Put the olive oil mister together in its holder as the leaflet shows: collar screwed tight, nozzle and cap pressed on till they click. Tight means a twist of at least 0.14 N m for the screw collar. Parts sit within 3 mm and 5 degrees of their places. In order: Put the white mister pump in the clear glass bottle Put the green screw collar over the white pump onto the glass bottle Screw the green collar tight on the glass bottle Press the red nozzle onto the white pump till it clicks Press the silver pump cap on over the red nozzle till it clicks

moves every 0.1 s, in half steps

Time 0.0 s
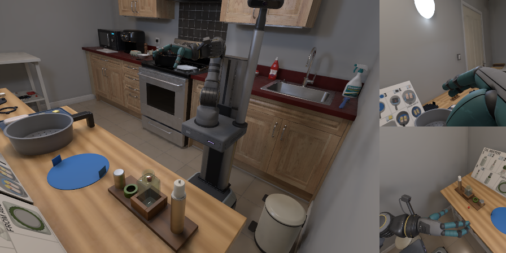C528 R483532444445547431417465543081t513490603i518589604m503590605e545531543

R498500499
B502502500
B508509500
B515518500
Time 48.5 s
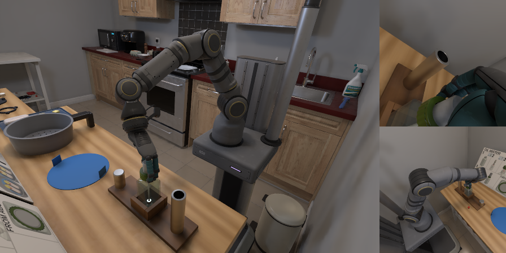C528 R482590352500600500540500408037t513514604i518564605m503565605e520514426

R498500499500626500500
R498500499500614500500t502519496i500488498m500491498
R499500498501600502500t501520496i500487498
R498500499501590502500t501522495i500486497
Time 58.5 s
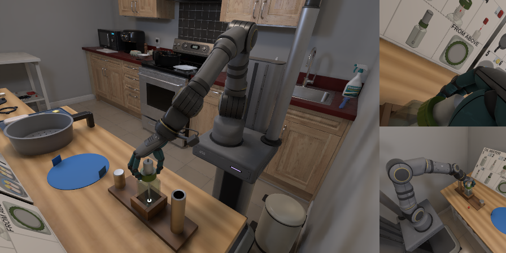C528 R481591352501600499404501473037t509514604i518563605m504564605e545507420

R496500499503580503500t508517497i499490498
R496500499502572501500t510516497i498491498
R497500503502562501500t510515498i498493499m499493499
R497500505502552499500t510513498i498495499m499493499
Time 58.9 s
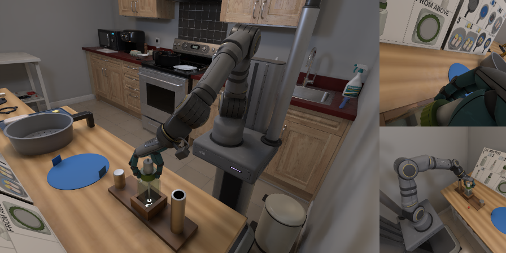C528 R481591351500600499401500511036t511514604i519561605m505565605e545510411

R498500507502536499500t508513498i498496500
Rt501507499i499500500m499494499
Rt497502499i500502500m499496499
Rt496500500i500503500
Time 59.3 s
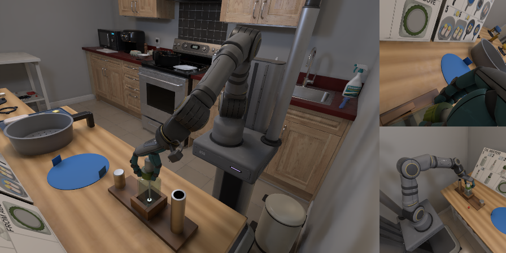C528 R481591351500600499404500527030t518519604i517559605m504564605e544512408

Rt496499500i500503500m499497499
R499498502500500500500t495499500
Ri500501500
Rm500497500
Rt495500500
R499498502500500500500
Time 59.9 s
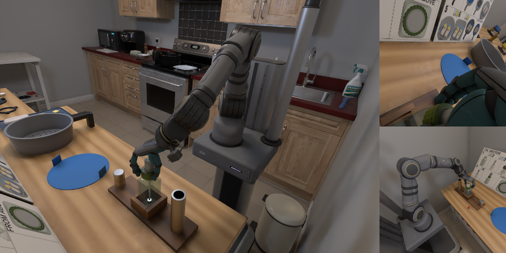C528 R480591351500600499404500527034t516517604i517562605m504564606e544512408

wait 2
R501500502
hold
R501500504t498501500m500499500
R502500506504498499500t500499500m500499500
R502502508i500501500m500501500
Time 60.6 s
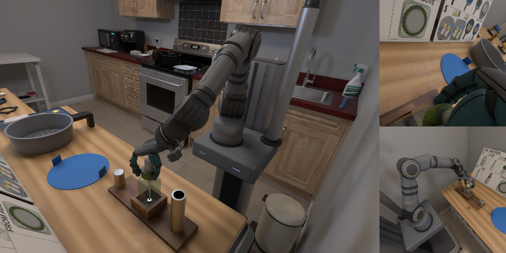C528 R480591351500600499404500527034t516516605i517562605m504564606e544512408

Rt499498500i500502500m500502500
Rt499497500i500503500m500502500
Rt499497500i500504500m500502500
Rt497493500i500506500m500506499
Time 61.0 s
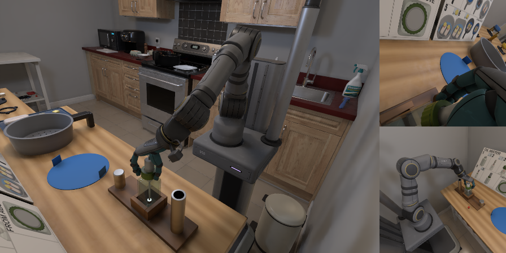C528 R481591351500600500404500527040t516513605i517564605m504566606e544512408

Rt497494500i500506500m500505499
Rt497496500
hold
Rt499500500m499500500
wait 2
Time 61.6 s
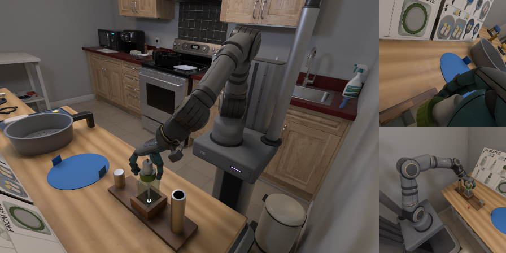C528 R481591351500600500404500527050t513508605i518570605m503571605e544512408

Rt500505500i500494500m500495500
hold
Rm500495500
Rt499504500i500496500m500495500
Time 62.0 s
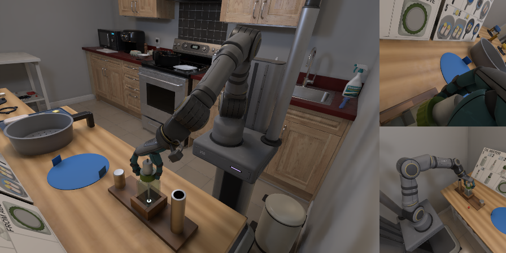C528 R481591351500600500404500527041t513512605i517565605m503566605e544512408

Rt499504500m500495500
Rm500499500
Rt501515497i500491499m500497499
Rt502527493i500484496m500493498
R498500501500508500500t503530491i500481495m500491497
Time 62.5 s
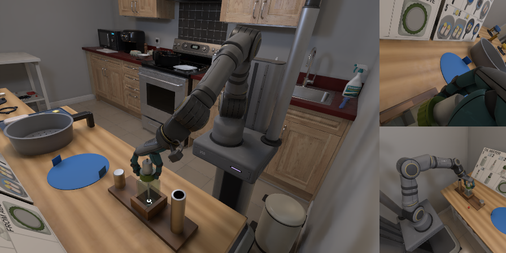C528 R481591351500600500404500527036t513515604i518563605m503564605e544512408

R498500501500524500500t502529491i499479495m501488497
R498500501500540500500t502526492i499481495m501489497
R498500501500552500500t502524494i499483496m501490498
R498500501500554500500t504520495i499487497m500492498
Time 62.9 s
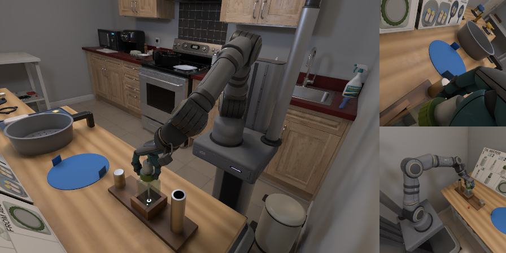C528 R481591351500600500413500550035t508515604i519561605m504564605e544514403

R499500502500550500500t507516497i498490498m499494499
R499500504500544500500t511512499i498494499m499495499
R499500504500538500500t512509499i498496499m499495499
R501500504500530500500t511507500i498498500m499495499
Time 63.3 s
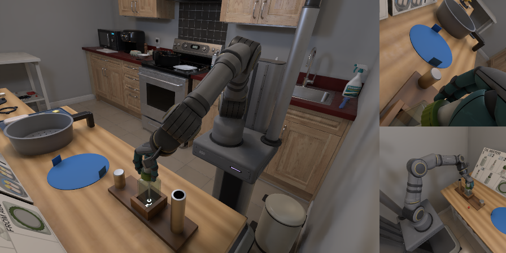C528 R480591351500600500427500569036t510514604i519560605m504566605e542518397

R501500504i498498500m499494499
Rt503509499i499497500m500493499
Rt503513498i499494499m500491498
Rt501512498
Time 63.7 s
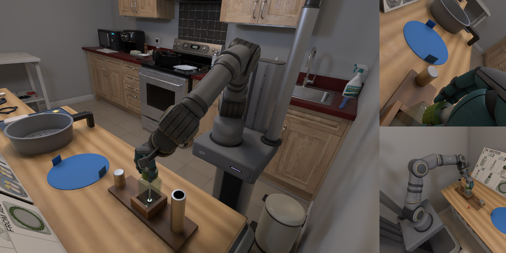C528 R480591351499600500433500574032t516517605i518559605m503565605e542519396

Rt499508499i499497500m500495499
R501498502500500500500t498506499i499498500
hold
Ri499498499
R501500502
Rt499504499i500499499m500497499
R503500503t500501500i500499500m500499500
R503500503499500498500t500499500i500501501m500501500
Rt500499500i500502501m500501500
Rt500498500i500502500m500502500
Rt500497500i500503500m500503500
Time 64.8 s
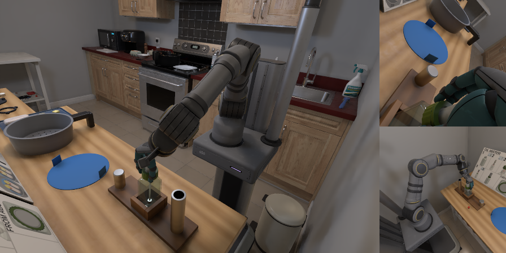C528 R480591351500600500433500574036t516515605i518561606m503567606e542519396

Rt498492500i499509500m500506500
Rt497492500i499511500
Rt497495500i499508500m500502500
Ri500503500
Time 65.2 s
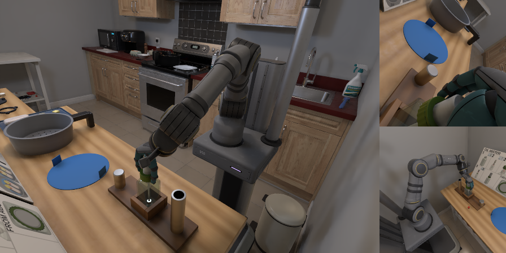C528 R481591351500600500433500574051t514508605i518571606m503572606e542519396

hold
Rt499500500i500499500
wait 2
Rt500504500i500497500m500496500
Rt500505500i500492500m500495500
Ri500496500m500495500
Rt500504500i500495500m500494500
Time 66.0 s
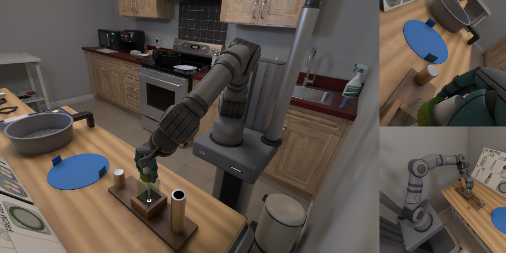C528 R481591351500600500433500574042t513511605i518566606m503567606e542519396

Rt500504500i500496500m500495500
Rt500504500
Rt500507499i500495499m500497499
Rt501519496i500489497m500494498
Rt502529492i500482495m500490497
hold
R499500502500506500500t502526493m501489497
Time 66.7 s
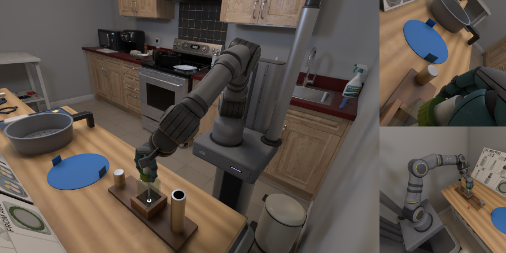C528 R481591351500600500433500574035t513515604i518562605m503564605e542519396

R499500502500520500500t501523494i499484496
R499500502500538500500t501521495i499486497m501491497
R498500501502550499500t501517496i499489498m500492498
R498500501502554499500t503514497i498491498m500493498
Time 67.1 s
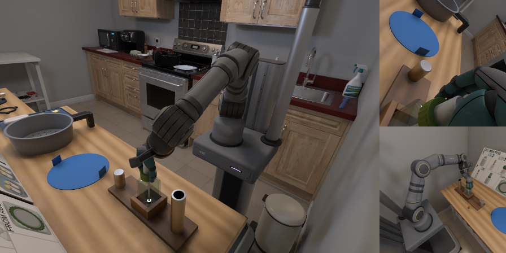C528 R480591352500600500444500583036t511515604i519562605m504564605e540523392

R501500502500550500500t506512498i498493499m499494499
R501500502500544500500t509511499i498495499
R503500503499538498500t511512499m499492498
R503500503499532498500t512514498i498494499
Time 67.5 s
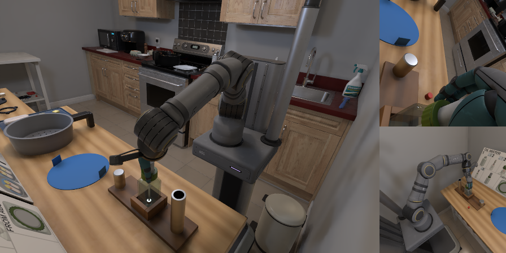C528 R480591352500600500474500596035t512515604i518560605m504565606e536528388

Rt505513498m500490498
Rt503512498
Rt498507499i499498500m500494499
Rt497504499i499500500
Rt497502500i500502500m500496499
R500500500500500500500t497501500
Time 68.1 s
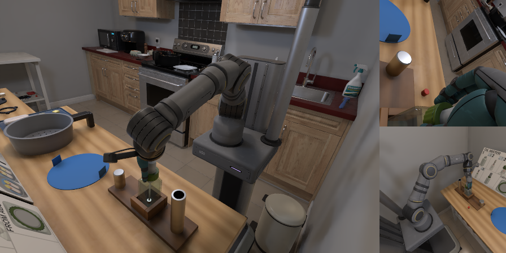C528 R480591352500600500482500598032t516517604i518559605m504564605e535530388

hold
hold
Ri500499500
R500500500
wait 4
R502500501t499501500m500499500
R504500501t500499500i500501500m500501500
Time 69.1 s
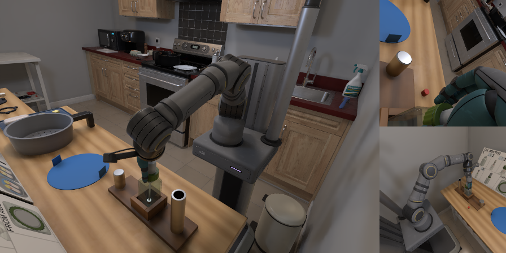C528 R480591352500600500482500598033t516516605i518559605m504564605e535530387

hold
Rt500498500i500502500m500502500
Rt499497500i500503500m500502500
Rt499495500i500506500m500505500
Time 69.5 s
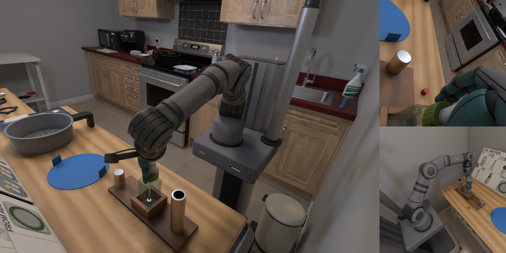C528 R480591352500600500482500598037t516514605i518561605m504566605e535530387

R500500500t498492500i500510500m500506500
Rt497494500m500503500
Rt498497500
Rt498499500
Rt499500500i500500501
hold
